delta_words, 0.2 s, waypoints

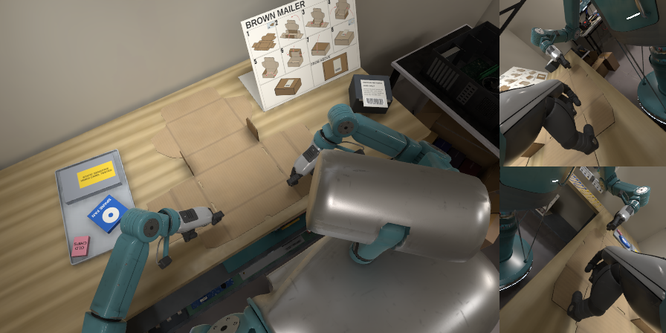R 148 885 457, 0 100 -1, -85 0 -52, 29, tips 16 17 107, 16 77 107, 6 44 74. L -134 870 297, 7 100 5, -85 9 -53, 28, tips 16 -17 107, 16 -77 108, 6 -44 74. Base. Camera 913, -1 87 49, 100 1 0

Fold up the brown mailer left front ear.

R right 0 tipaway 0 open 1t499500500i500500500m500500500 L right 3 down 3 near 9 tipaway 0 close 1t500500500i500500500m500500500
